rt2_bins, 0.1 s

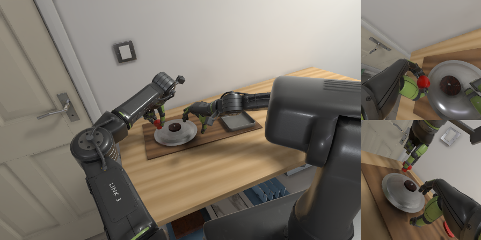R 585 23 59, 35 23 -91, 73 54 41, 75, tips 14 -5 123, 24 85 126, 6 86 126, -10 40 66, -21 39 60. L 616 166 94, 1 0 -100, -82 -57 0, 32, tips 15 -22 124, 24 -69 126, 6 -69 125, -10 -42 56, -22 -41 51. Base. Camera -75 172 531, 83 -12 -55, -23 -96 -14

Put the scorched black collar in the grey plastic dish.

0 129 131 132 126 132 124 81 128 128 128 128 128 128 128 128 128 128 128 128 128 128 128 127 140 128 127 129 115 210 128 128 128 128 128 128 128 128 128 128 128 128 128 128 128 128 128 128
